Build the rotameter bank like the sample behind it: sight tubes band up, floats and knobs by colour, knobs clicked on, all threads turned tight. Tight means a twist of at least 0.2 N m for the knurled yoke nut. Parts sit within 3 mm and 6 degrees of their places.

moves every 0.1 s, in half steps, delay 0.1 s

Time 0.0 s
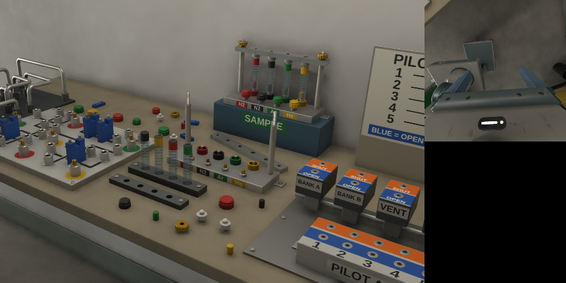C524 R418554379499600500554501416110e334489402

hold
B504500504
B514500515
B528501531
B543502547
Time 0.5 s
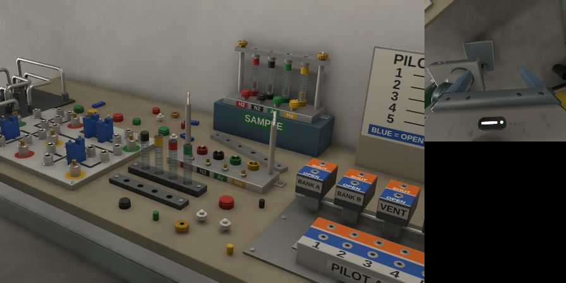C524 R419554381499600500555501416110e335489403

B554503558
R502500504 B562504564
B566504569
B566504569
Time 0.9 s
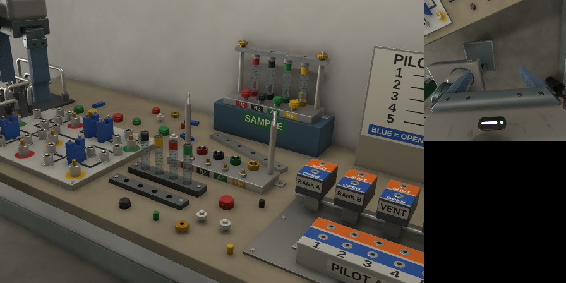C524 R440554411499600500569501427110e351489415

B563504566
R498500500 B556503560
B547502549
B534502535
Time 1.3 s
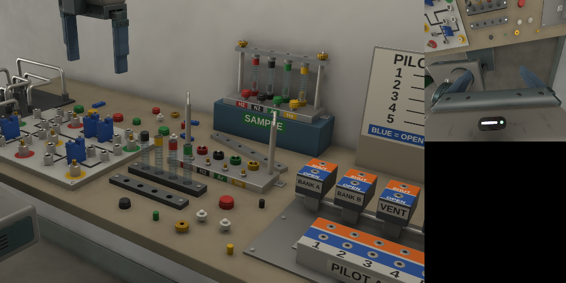C524 R456554445499600500581501441110e368489434

B520501521
hold
R499498494
hold
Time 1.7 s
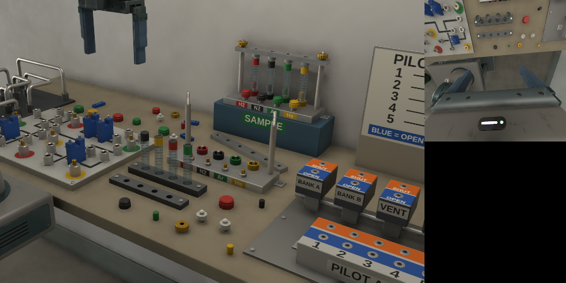C524 R460554456499600499584501445110e374489442

hold
hold
hold
hold
R509498511 B500500500
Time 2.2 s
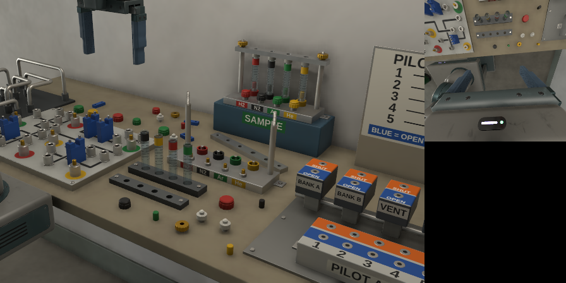C524 R460554455499600500583501445110e373489441

R521500526
R540518546
R554538560500500500460
R560554567500500500460
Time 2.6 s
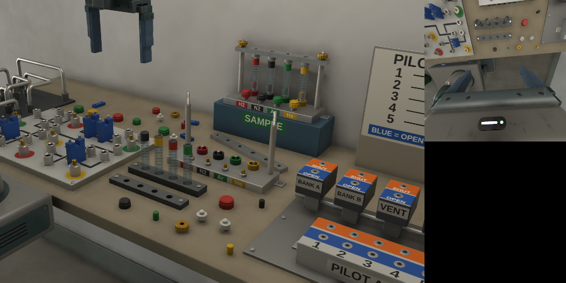C524 R463554459499600500583501445110e378489444

R560562567500498500460
R556568562500498498461
R551574556
R542584547
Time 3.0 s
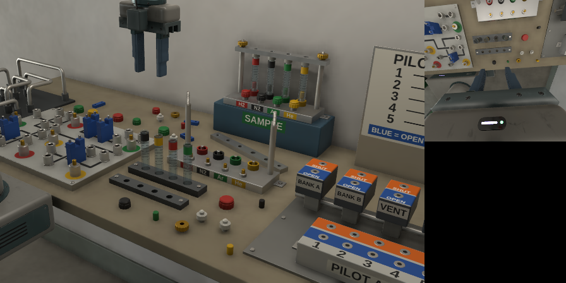C524 R475566473499600499584501446031e392489454

R535592538
R523598527
R514596516
R507578507
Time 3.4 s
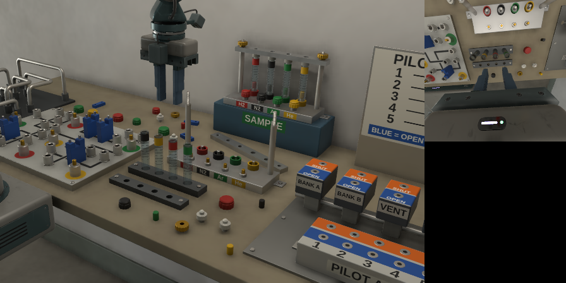C524 R482585481499600499584500446031e404491463

R502554502
R500526500
R500510500
R500500500
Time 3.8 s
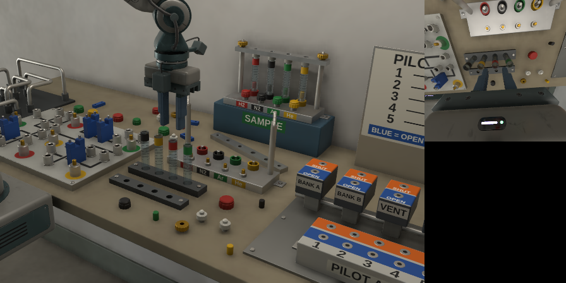C524 R483597482499600499584500446031e409493467

hold
hold
R500514500
R502530502
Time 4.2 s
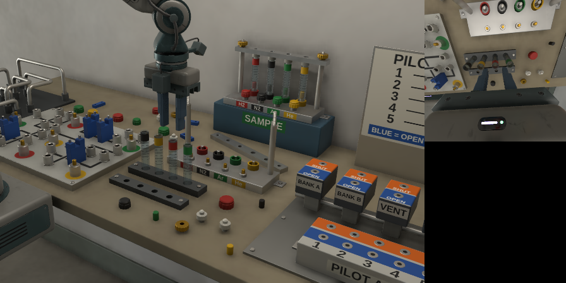C524 R483597482500600499584500446031e409493467

R502542502
R500542500
R500538500
R500532502
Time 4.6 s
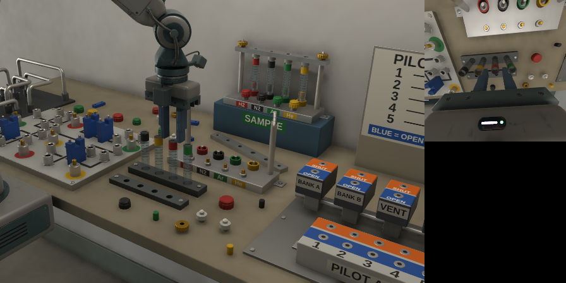C524 R483605482499600499584500446031e413495469

R500520502
hold
R500500498
R500500498502500500482
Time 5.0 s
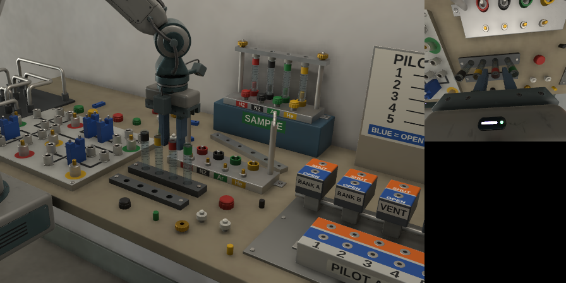C524 R484608482500600499584500446031e415496470

hold
hold
R500500500500500500493
hold
R500500500500500500493
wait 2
R500480500
R502458502
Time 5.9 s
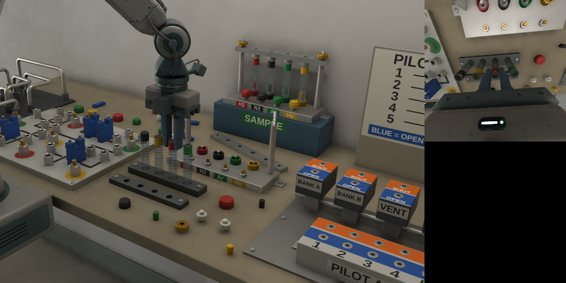C524 R483608482500600500584500446018e415496470

R508436517
R518428536
R530438561
R537456576
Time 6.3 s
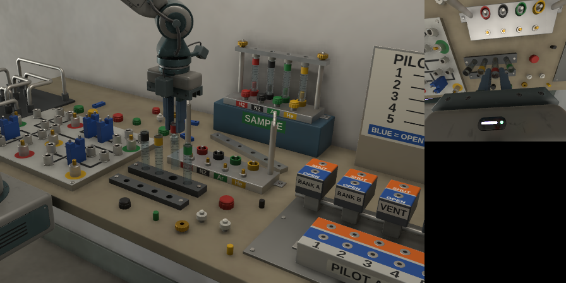C524 R485597485500600500584500446018e412494468

R543476588
R545488591
R545504589
R540516582500500500500
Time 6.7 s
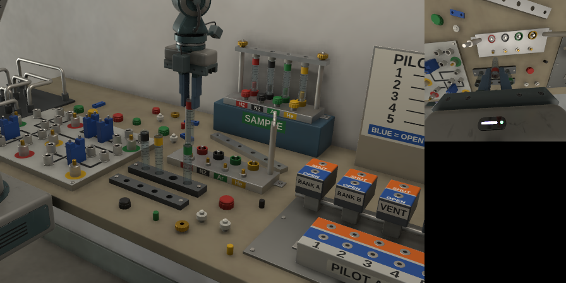C524 R493591502499600500584500446018e417498476

R527528555
R513532525
R502524504
hold
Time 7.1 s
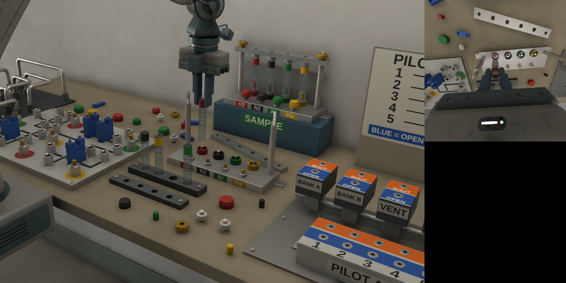C524 R499595513499600499584500446018e424504483

hold
hold
R500508500
R500516500502500500500
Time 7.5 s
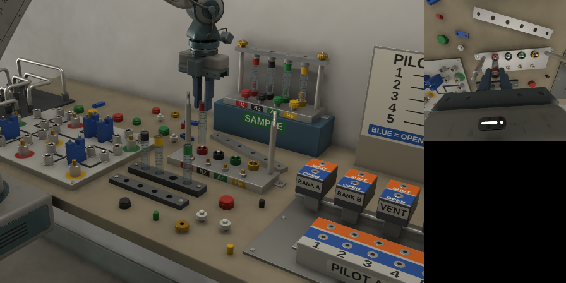C524 R499597513500600499584500446018e424504483

R500522500
R500522500
R500522500
R500520500
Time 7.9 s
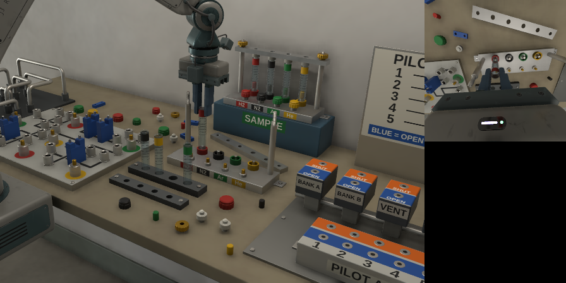C524 R499601514500600500584501446018e426505484

R500512500
hold
hold
R500502500500500500511
hold
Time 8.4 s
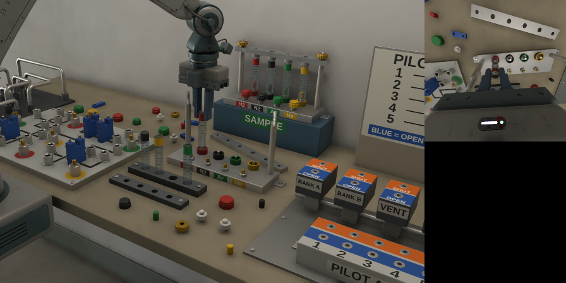C524 R499603514500600500584500446018e426505485

hold
hold
R500484500
R500462498
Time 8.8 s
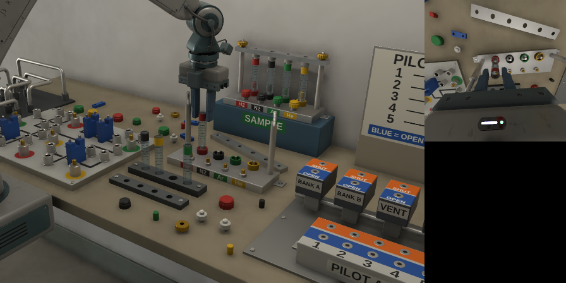C524 R499604514500600500584500446029e426505485

R484446482
R458448455
R433462430
R423480417
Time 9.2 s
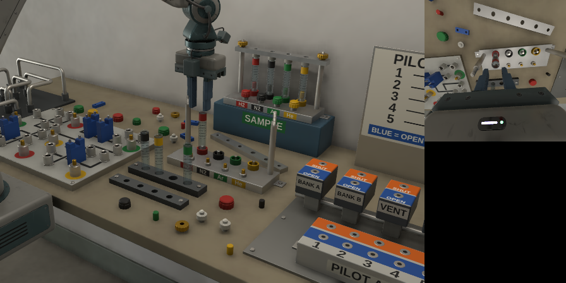C524 R496595510500600500584500446029e421501480

R421502415498500500503
R423520417
R438532433
R463540458
